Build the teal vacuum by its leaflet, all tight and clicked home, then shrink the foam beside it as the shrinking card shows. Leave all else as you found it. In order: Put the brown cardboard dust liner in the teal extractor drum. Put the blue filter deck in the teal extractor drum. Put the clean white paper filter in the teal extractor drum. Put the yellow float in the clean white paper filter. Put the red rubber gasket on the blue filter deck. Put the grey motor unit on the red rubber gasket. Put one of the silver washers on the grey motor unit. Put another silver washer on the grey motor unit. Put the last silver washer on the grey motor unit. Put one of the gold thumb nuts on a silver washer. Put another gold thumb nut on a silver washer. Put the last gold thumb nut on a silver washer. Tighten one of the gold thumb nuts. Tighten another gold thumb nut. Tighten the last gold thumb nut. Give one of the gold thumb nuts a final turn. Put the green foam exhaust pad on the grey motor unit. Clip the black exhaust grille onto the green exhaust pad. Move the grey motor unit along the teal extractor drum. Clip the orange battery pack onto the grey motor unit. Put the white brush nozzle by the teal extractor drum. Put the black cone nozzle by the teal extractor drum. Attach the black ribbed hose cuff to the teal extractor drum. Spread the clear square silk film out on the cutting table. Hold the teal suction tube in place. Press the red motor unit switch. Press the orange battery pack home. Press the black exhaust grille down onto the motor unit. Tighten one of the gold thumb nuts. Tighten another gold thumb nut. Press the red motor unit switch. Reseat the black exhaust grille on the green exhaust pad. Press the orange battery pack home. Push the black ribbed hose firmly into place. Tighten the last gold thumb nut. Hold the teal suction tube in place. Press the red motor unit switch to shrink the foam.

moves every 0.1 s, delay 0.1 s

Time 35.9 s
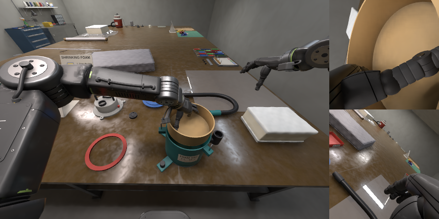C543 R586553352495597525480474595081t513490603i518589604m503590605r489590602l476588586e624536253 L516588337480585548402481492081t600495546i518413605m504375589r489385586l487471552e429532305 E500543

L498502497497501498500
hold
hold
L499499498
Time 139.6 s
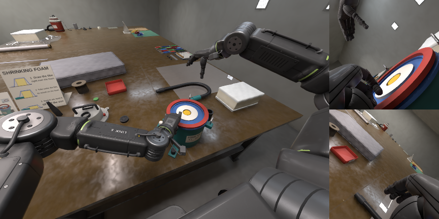C543 R535554375486597521447474581081t513490603i518589604m503590605r489590602l476588586e606536296 L515597329527583548469555422022t514485590i514437592m506464562r492466555l482467550e422554286 E479543

L498485495
L497469492e494476497
L496456490e495468496
L497463491e495472496
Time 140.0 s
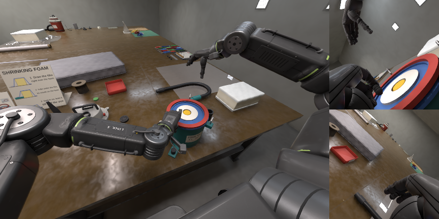C543 R535553375486597521447474581081t513490603i518589604m503590605r489590602l476588586e606536296 L514588327527583548469555422022t514485590i514437592m506464562r492466556l482467550e420547285 E479543

L498478494
hold
hold
hold
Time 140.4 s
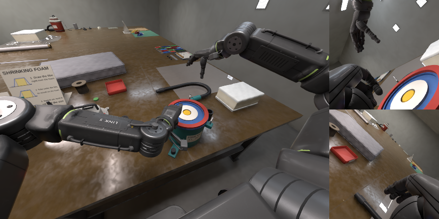C543 R535554375486597521447474581081t513490603i518589604m503590605r489590602l476588586e606536297 L514584326527583548469555422022t514485590i514437592m506464562r492466556l482467550e420544285 E479543

hold
L495499514494501504500t500496500i500505500
L490499528489502507500
L487498539485502509500t501495500i501505500
